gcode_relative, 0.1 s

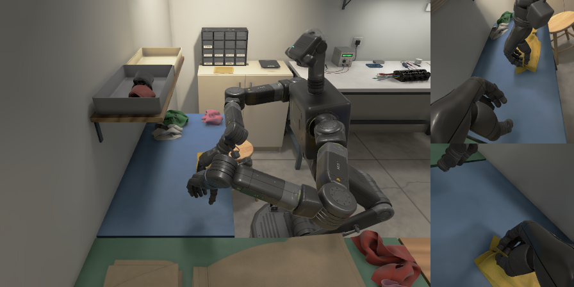R 501 200 826, 1 1 -100, 99 11 1, 1, tips 16 42 122, 21 59 125, 4 59 124, -13 57 122, -27 58 109. L 503 385 901, 1 -3 -100, -54 84 -3, 31, tips 15 -24 124, 21 -70 125, 4 -70 125, -13 -70 122, -27 -72 109. Base. Camera 480 1033 1538, -1 -84 -55, -100 1 0

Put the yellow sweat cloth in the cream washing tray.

T1 G91 G1 X-0.1 Y-1.8 Z5.8 A0.0 B0.0 C0.0 S0.0
T1 M100 (middle) 0.0 -1.1 -0.7
T2 G91 G1 X0.0 Y0.0 Z0.0 A0.0 B0.0 C0.0 S30.8
